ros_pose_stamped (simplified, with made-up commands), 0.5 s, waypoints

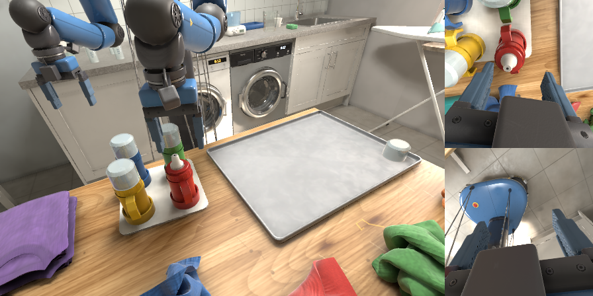R 289 -250 182, 0 0 -100, 0 -100 0, 94. L 551 88 174, 1 0 -100, 0 100 0, 71. Base. Camera 928 167 423, -81 1 -58, 7 100 -7
right_pose: {position: {x: 0.2892, y: -0.2502, z: 0.1820}, orientation: {x: -1.000, y: 0.000, z: 0.000, w: 0.000}}
right_gripper: {position: 0.0940}
left_pose: {position: {x: 0.5508, y: 0.0882, z: 0.1741}, orientation: {x: 0.001, y: 1.000, z: -0.001, w: 0.004}}
left_gripper: {position: 0.0714}
base: {forward: 0.0000, left: 0.0000, turn_left: 0.000}

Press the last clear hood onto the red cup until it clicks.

right_pose: {position: {x: 0.2890, y: -0.2500, z: 0.1816}, orientation: {x: -1.000, y: 0.000, z: 0.000, w: 0.000}}
left_pose: {position: {x: 0.5241, y: 0.2673, z: 0.1832}, orientation: {x: -0.202, y: 0.979, z: 0.001, w: 0.000}}
base: {forward: -0.0001, left: 0.0001, turn_left: 0.000}
